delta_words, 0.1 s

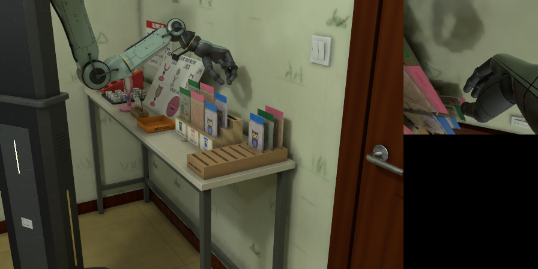R 86 374 1655, 39 74 -55, 84 -4 53, 20, tips 19 37 148, 31 75 150, 8 76 150, -14 48 80. Base. Camera 1472, 0 34 94, 100 1 0

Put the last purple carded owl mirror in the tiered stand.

R right 35 down 15 near 51 tipaway 0 open 1t500500500i500500500m500500500r500500499 B500500500
